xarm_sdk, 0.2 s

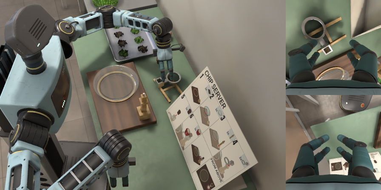R 361 -299 201, 0 0 -100, -12 99 0, 18, tips 19 -17 131, 19 17 131, -19 17 131, -19 -17 131. L 511 233 101, 14 -35 -93, 10 -93 37, 78, tips 19 47 131, 19 -47 131, -19 -47 131, -19 47 131. Base. Camera 455 -683 1200, -3 58 -81, 100 6 1
right.set_servo_cartesian([361.5, -299.3, 200.6, 179.7, 0.0, -173.3])
right.set_gripper_position(140)
right.move_thumb(18.9, -17.4, 130.6)
right.move_index(18.6, 17.2, 131.2)
right.move_middle(-18.6, 16.9, 130.9)
right.move_ring(-18.6, -17.0, 130.7)
left.set_servo_cartesian([511.2, 232.8, 100.7, 158.5, -5.5, 8.3])
left.set_gripper_position(590)
left.move_thumb(18.8, 46.9, 130.9)
left.move_index(18.6, -46.8, 130.9)
left.move_middle(-18.6, -46.5, 130.9)
left.move_ring(-18.6, 46.6, 131.2)
base.move(0.0, 0.0, 0.0)

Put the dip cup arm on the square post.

right.set_servo_cartesian([361.5, -299.2, 200.5, 179.7, 0.0, -173.3])
right.move_thumb(18.9, -17.7, 130.5)
right.move_middle(-18.6, 16.6, 130.6)
right.move_ring(-18.6, -16.4, 130.8)
left.set_servo_cartesian([531.4, 253.8, 87.5, 170.9, 0.2, 21.8])
left.move_thumb(18.7, 46.6, 130.9)
left.move_index(18.6, -46.7, 131.4)
left.move_middle(-18.6, -47.4, 131.4)
base.move(-0.1, -0.1, 0.0)
